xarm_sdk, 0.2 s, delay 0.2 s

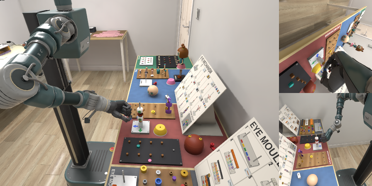R 367 -232 74, 85 -29 -43, 13 92 -36, 2, tips 18 34 106, 18 58 108, 7 44 67, -10 41 60, -22 40 54. Base. Camera 473 -872 615, -8 85 -52, 100 8 -4
arm.set_servo_cartesian([366.9, -232.4, 73.8, -140.3, 55.7, -153.6])
arm.set_gripper_position(20)
arm.move_thumb(17.7, 33.7, 106.2)
arm.move_index(18.3, 57.8, 108.3)
arm.move_middle(6.6, 44.2, 66.8)
arm.move_ring(-9.6, 41.3, 60.0)
arm.move_little(-21.5, 40.2, 54.4)
base.move(0.0, 0.0, 0.0)

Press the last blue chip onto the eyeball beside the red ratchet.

arm.set_servo_cartesian([370.6, -216.9, 92.3, -114.7, 56.7, -121.7])
arm.set_gripper_position(0)
arm.move_thumb(18.1, 35.5, 104.7)
arm.move_index(19.4, 54.7, 106.3)
arm.move_middle(6.6, 44.2, 66.7)
arm.move_ring(-9.6, 40.9, 60.1)
arm.move_little(-20.5, 39.7, 55.1)
base.move(0.0, -0.1, 0.0)
